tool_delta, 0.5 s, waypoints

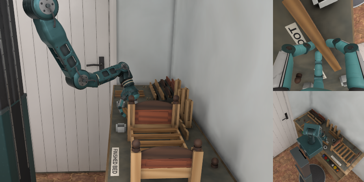R -25 524 1253, 0 100 1, -68 0 73, 24, tips 0 -17 151, 24 14 153, -13 8 151. Base. Camera 580, 1 30 95, 100 -2 0

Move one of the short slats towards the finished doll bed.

R658433483501500510486t500503499i487493495m507496496 B500500500
